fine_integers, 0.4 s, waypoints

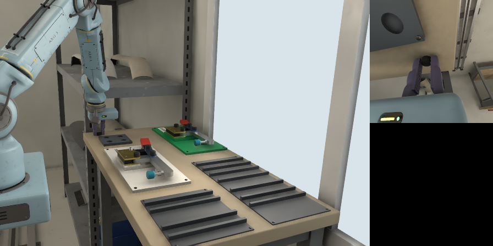R 377 354 7, 1 16 -99, -100 0 -1, 17. Base. Camera 160 -897 352, 41 88 -24, 91 -42 3
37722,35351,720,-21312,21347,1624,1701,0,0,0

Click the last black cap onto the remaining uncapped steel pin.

38470,30104,4382,-18492,23673,1368,5,2,-9,-3
